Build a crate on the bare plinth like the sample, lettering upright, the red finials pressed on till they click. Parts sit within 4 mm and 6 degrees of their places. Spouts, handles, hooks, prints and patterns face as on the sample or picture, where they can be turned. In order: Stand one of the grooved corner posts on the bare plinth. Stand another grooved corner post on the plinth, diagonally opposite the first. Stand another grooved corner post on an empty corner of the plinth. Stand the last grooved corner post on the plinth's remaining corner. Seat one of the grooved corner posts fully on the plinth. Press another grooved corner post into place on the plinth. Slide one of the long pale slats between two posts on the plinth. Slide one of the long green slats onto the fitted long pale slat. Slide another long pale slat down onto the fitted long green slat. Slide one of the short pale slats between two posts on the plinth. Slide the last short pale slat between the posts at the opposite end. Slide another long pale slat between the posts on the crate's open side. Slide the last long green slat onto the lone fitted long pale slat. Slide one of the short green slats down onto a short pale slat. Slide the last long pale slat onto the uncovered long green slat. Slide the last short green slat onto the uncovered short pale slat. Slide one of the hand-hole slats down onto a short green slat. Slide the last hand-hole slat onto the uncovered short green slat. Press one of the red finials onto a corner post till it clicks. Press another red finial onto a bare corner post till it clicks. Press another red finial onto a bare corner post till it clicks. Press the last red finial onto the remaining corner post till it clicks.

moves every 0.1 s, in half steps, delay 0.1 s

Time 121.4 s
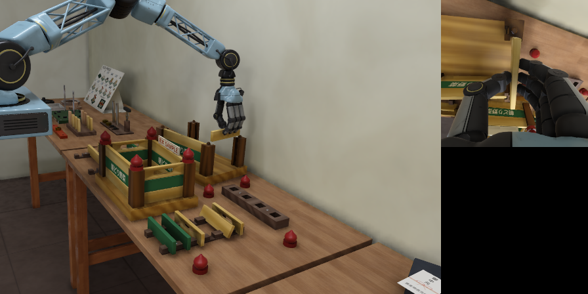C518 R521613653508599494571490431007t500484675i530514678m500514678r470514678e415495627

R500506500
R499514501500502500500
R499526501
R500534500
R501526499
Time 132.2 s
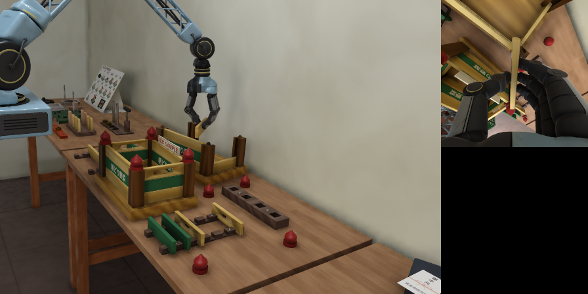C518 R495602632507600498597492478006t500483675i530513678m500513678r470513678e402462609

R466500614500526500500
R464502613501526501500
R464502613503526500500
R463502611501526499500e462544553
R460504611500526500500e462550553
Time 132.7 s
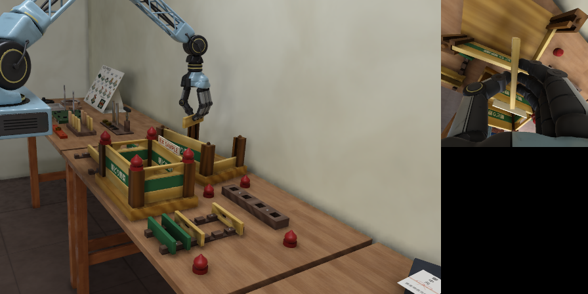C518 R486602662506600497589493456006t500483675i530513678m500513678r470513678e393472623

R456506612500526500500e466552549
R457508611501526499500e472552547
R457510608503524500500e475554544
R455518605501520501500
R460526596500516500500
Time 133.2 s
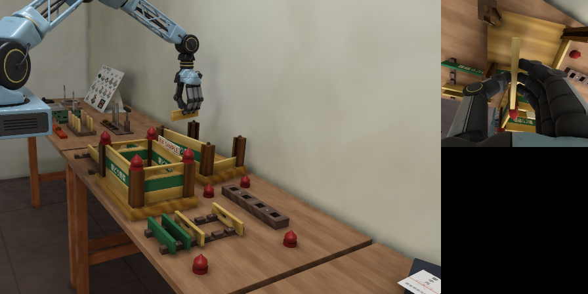C518 R475603691506600495577493436006t500483675i530513678m500513678r470513678e384485636

R471534566501510499500
R484540536503506500500
R494534511
R500522503m500487495
R500510500
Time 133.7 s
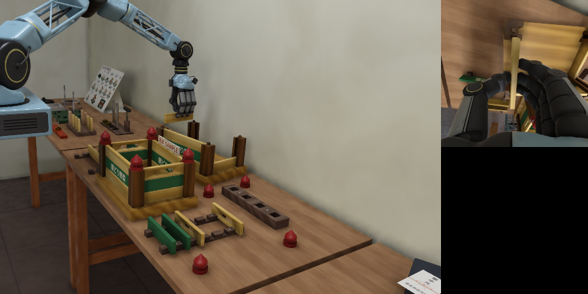C518 R469612706505600495571493430006t500483675i530513678m500513678r470513678e383497643

hold
hold
hold
hold
R500506500
R499512501
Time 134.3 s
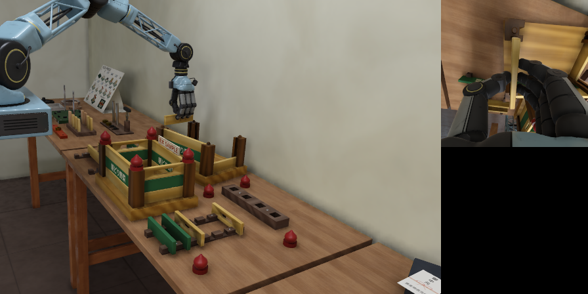C518 R469613706505600496571493430007t500483675i530513678m500513678r470513678e383497643

R499524501
R500530500
R501524499
hold
hold
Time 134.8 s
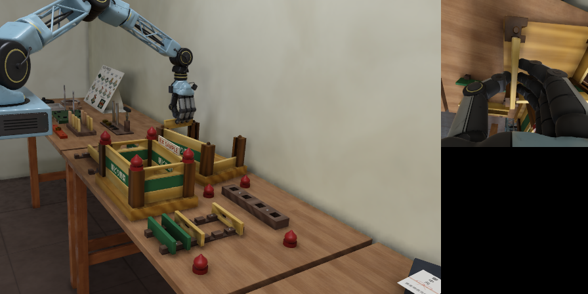C518 R469619707505600495571493430007t500483675i530513678m500513678r470513678e384500644

hold
hold
hold
R500512500
R500530500
R500556500
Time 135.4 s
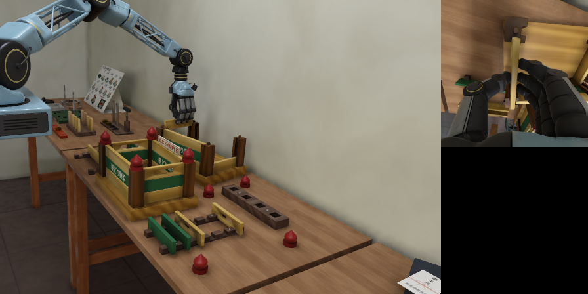C518 R469620707505600496571493430007t500483675i530513678m500513678r470513678e384501644

R500576500
R500590500
R500592500e511556515
R500578500e506550513
R499560499e504538510
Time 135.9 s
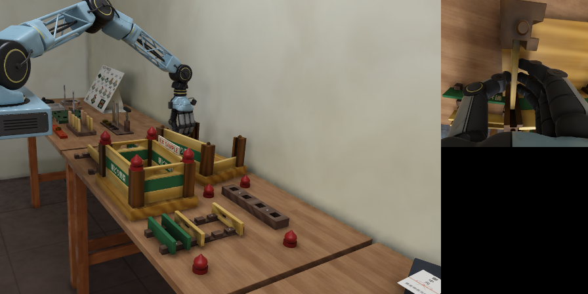C518 R469639707505600495571493430007t500483675i530513678m500513678r470513678e387512648

R500538500
R501524499t500517493i500490496m500490497r500489496
R500508500t500506498i500496499m500497499r500496499
Rt500499500i500501500m500501500r500501500
hold
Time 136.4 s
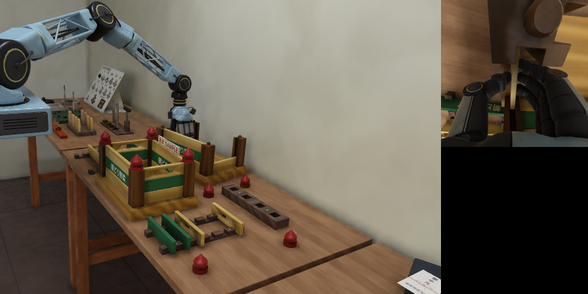C518 R469648707505600496571493430007t500483675i530514678m500514678r470513678e388518649

Rt500499500i500501500m500501500r500501500
Ri500501500r500501500
hold
Rm500501499
hold
Rt500500499
hold
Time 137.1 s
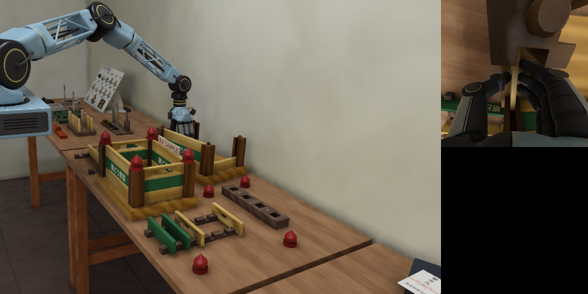C518 R469649707505600496571493430012t500481675i530516678m500516678r470516679e388518649

R500498500t500499499i500501499r500501499
R500486500t500497500i500502500m500501501r500502500
R497472500t500498500r500502500
R486456505500496500500i500502500m500503500r500503500
R468452512500490500500t500500501i500502500m500502500
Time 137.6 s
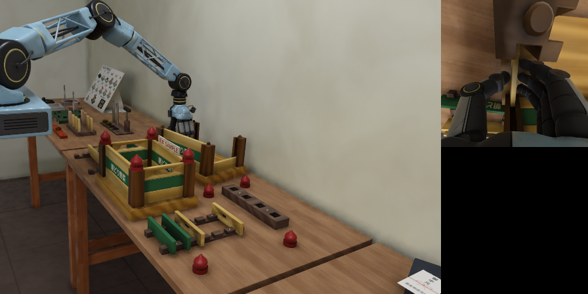C518 R468644707505600496572494431015t500479675i530518678m500517678r470518678e387515649

R436462525500478500500t500500501
R408478532500466500500
R388494531499454499500
R384498524499448499500
R383502514499444499500e432462496
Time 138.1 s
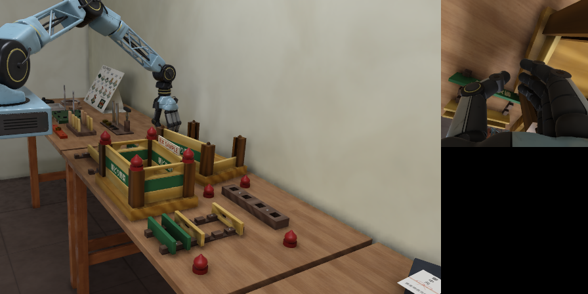C518 R448639714507600497588493452017t500479676i530519678m500519678r470519678e376506649

R382502504500444500500e434458492
R380502492500444500500
R383502481499444499500
R386504468499442499500
R387506459500442500500
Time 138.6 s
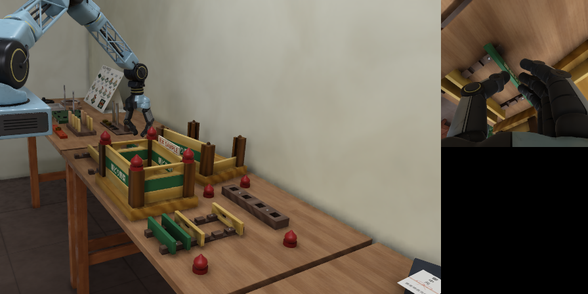C518 R415640712509600501599491506017t500479676i530519678m500519678r470519678e357491645

R394506448500444500500
R400506439500446500500
R406510434500452500500
R416514433499460501500
R438522446499474501500
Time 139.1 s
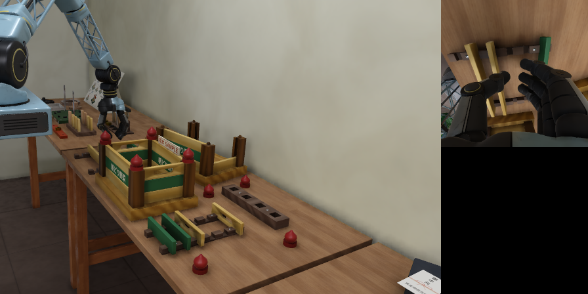C518 R392642699508600505588490546017t500479676i530519678m500519678r470519678e352480638

R462526464499486501500
R484526482
R495520494
R499510499500500500500
hold
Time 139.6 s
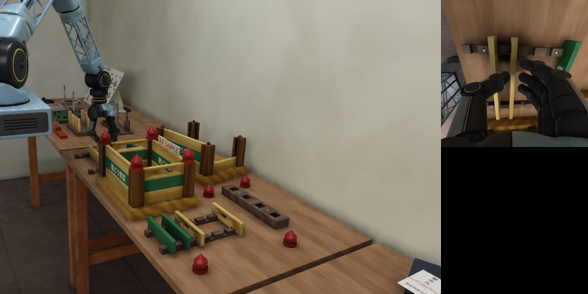C518 R384648692508600505583491555017t500479676i530519678m500519678r470519678e351478637

hold
hold
R503500500
hold
hold
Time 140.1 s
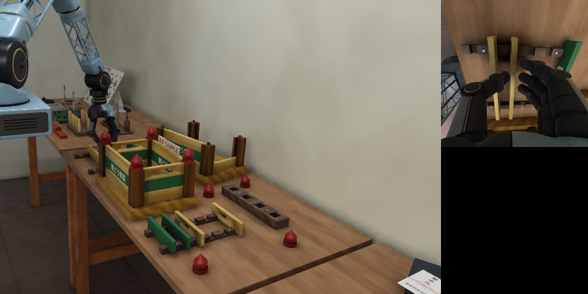C518 R385648692508600505583491555017t500479676i530519678m500519678r470519678e351479638

R501498499
hold
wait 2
R501512501
R501524501
R501536499
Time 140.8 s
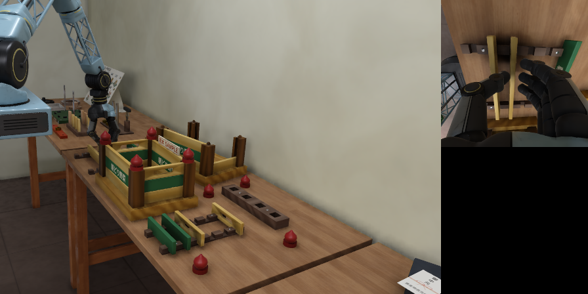C518 R385648692508600505583491555017t500479676i530519678m500519678r470519678e351479638

R501538499500502500500
R500530497
R499518501500500500500
R500508500
hold
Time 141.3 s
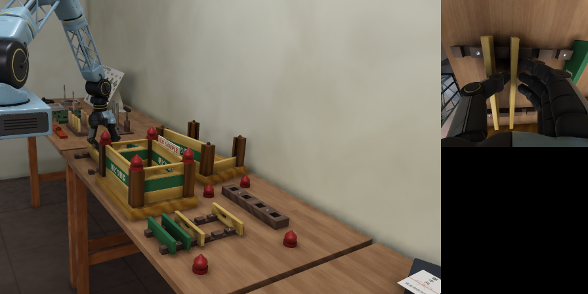C518 R385656692508600505584491554017t500479676i530519678m500519678r470519678e352485642

hold
Rt500502500i500498500m500498500r500498500
Rt500505500i500495500m500495500r500495500
hold
Rt500505500i500495500m500495500r500495500
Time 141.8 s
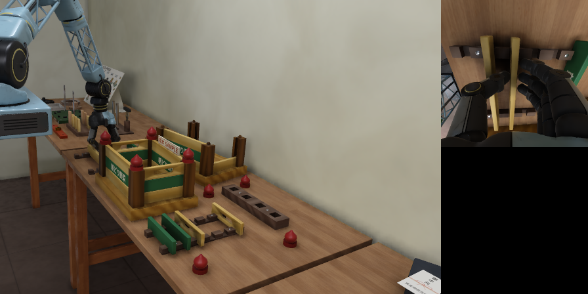C518 R385656692508600505583491554014t500480676i530518678m500517678r470518678e353485642

Rt500499500i500495500m500499500r500495500
Rt500505498i500498499m500498499r500498499
Rt500515494i500494497m500493497r500494497
Rt500524488i500490495m500489495r500490495
Rt500525488i500488495m500488495r500489495
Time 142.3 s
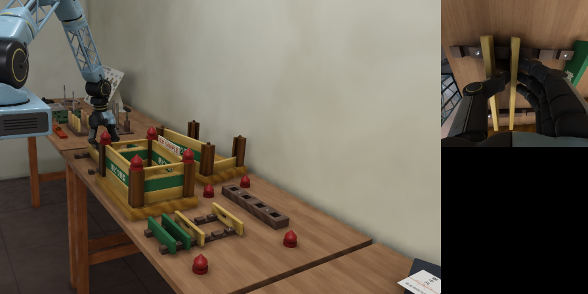C518 R385657692508600505583491554008t500483676i530514678m500514678r470514678e353485642

Rm500487495r500488495
hold
Ri500488495
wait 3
R499498499
R497498500
hold
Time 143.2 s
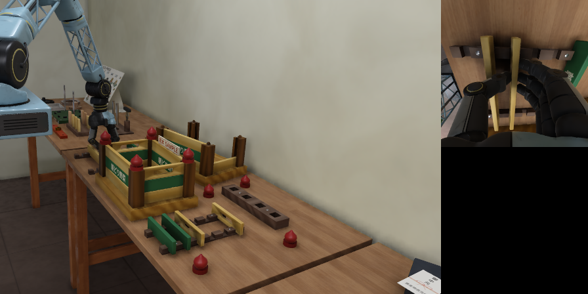C518 R385656692508600505583491554007t500484675i530514678m500514678r470514678e353485642

hold
hold
R501488499
R501470499
R501442499
R504418499
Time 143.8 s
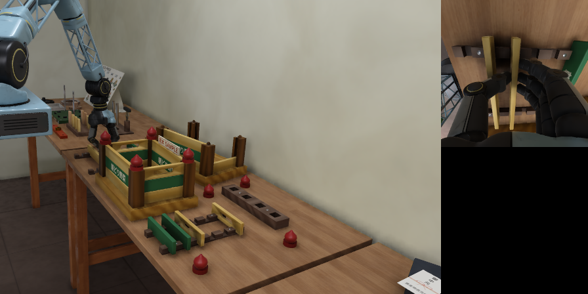C518 R385654692508600505583491554007t500484675i530514678m500514678r470514678e352483640

R515400502500498500500
R531396504e494438454
R551400508499496499500
R565410509499494499500
R582422510499494499500
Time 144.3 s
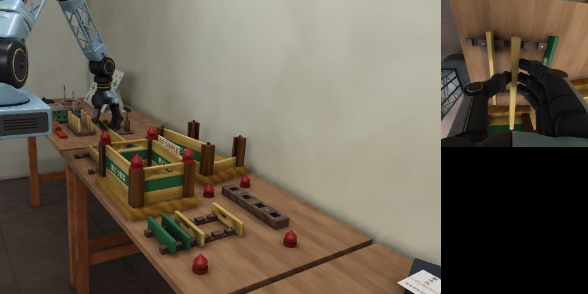C518 R390630693508600506582490556007t500484675i530514678m500514678r470514678e351468630

R593434511499494501500
R600446512499494501500
R605456516500494500500
R608466516
R610472514501496499500
